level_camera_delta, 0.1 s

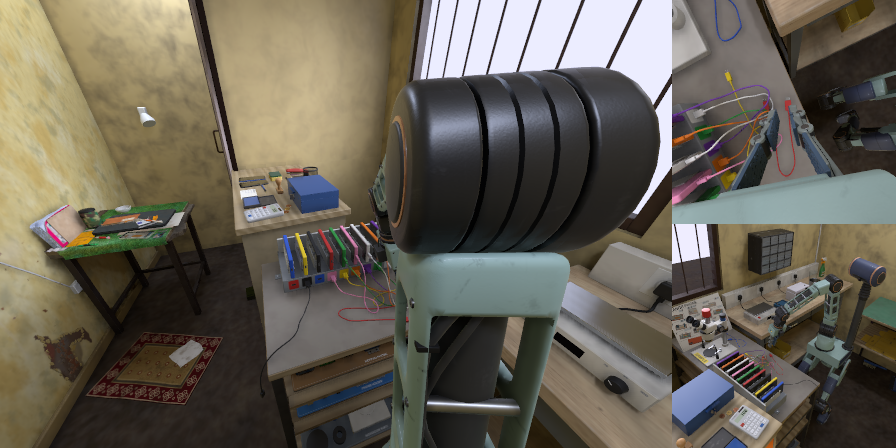R 186 448 452, 28 96 3, 15 -1 -99, 20. Base. Camera 1391, 0 48 88, 100 0 0

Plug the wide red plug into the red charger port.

R519531494502515497500
